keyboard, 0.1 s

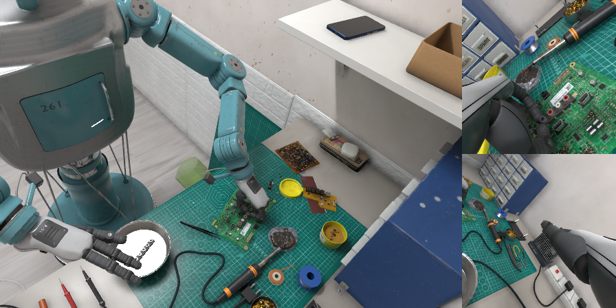R -199 586 232, 25 97 -8, 92 -26 -29, 30, tips 55 104 74, 27 145 95, 5 153 102. L 128 775 476, -1 100 0, -81 0 58, 2, tips 19 -34 107, 20 -56 109, 7 -45 63. Camera 1500, 7 74 67, 100 -9 0

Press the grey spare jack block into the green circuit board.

R> x1 L> z2 thumb 0 1 0 index 0 -2 0
